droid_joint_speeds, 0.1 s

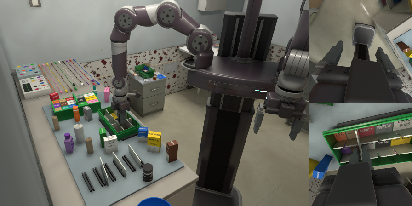R joints 78 54 32 91 -5 2 -35, 128 -523 67, 0 -1 -100, -63 -78 1, 13. L joints -18 11 24 122 0 24 18, 335 100 299, 0 0 -100, 0 -100 0, 94. Torso joints 867. Base. Camera 977 -102 718, -83 -24 -50, -29 96 2

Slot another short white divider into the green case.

[-0.28, -0.59, -0.07, 0.46, 0.09, 0.20, -0.20, 0.86, 0.01, 0.00, 0.00, 0.00, 0.00, 0.00, -0.01, 0.00, -0.001, 0.000, 0.000, 0.00]
